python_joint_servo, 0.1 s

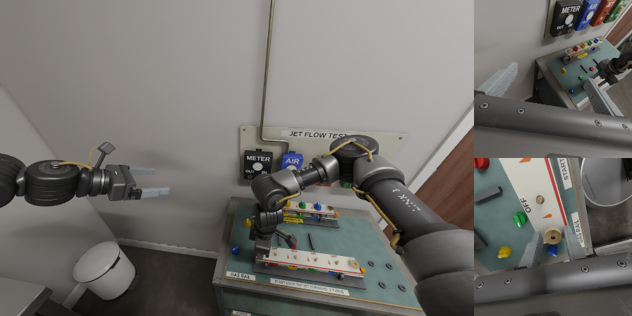R joints 92 19 -112 118 -70 -8 119, 420 -138 116, 0 0 -100, -93 36 0, 35. L joints 63 53 -37 125 -64 -4 -82, 535 181 387, 48 -73 -49, -83 -56 1, 110. Torso joints 794. Base. Camera 139 -12 710, 83 -11 -55, -14 -99 0
right.servo_j([1.614, 0.333, -1.955, 2.062, -1.220, -0.139, 2.070])
right.gripper.move(0.035)
left.servo_j([1.108, 0.930, -0.643, 2.188, -1.119, -0.072, -1.432])
left.gripper.move(0.110)
torso.move(0.794)
base.move(0.000, 0.000, 0.000)

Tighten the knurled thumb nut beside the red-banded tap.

right.servo_j([1.633, 0.328, -1.981, 2.063, -1.192, -0.130, 1.556])
